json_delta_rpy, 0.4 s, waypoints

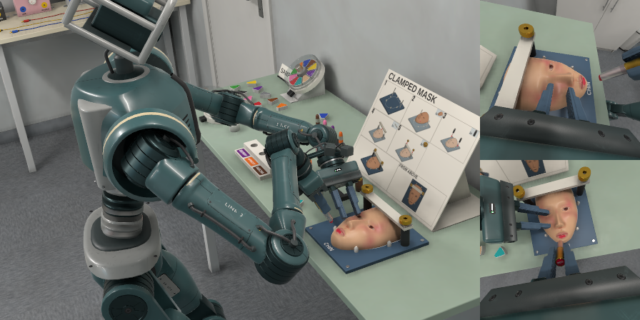R 424 -71 129, 42 9 -90, 21 -98 0, 15. L 506 -22 63, 9 -72 -68, -99 -11 -2, 26. Base. Camera 64 -1430 1024, 11 87 -47, 98 -18 -11

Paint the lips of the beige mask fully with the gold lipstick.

{"right": {"position": {"x": -4.5, "y": 2.1, "z": 6.0}, "rotation": {"roll": 0.0, "pitch": 0.1, "yaw": 0.0}, "grip": 0.00}, "left": {"position": {"x": -0.8, "y": 0.2, "z": -2.9}, "rotation": {"roll": 0.3, "pitch": 0.3, "yaw": -0.1}}, "base": {"forward": -0.1, "left": 0.0, "turn_left": 0.0}}
